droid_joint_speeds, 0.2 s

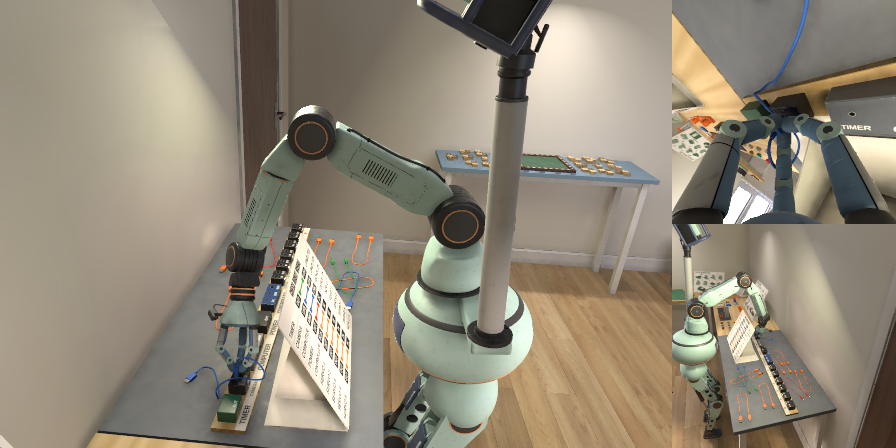R joints -4 51 104 62 39 95, 463 173 63, -4 56 -83, -84 -47 -27, 2, tips 0 -10 145, 4 3 143, -10 5 145. Torso joints 313. Base. Camera 191 1072 843, 6 -91 -41, -100 -8 4

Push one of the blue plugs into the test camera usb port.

[-0.13, -0.06, -0.04, -0.39, -0.18, 0.49, 0.91, 0.000, 0.000, 0.000, 0.000, 0.000, 0.000, 0.000, 0.000, 0.000, 0.000, 0.000, 0.000, 0.00]
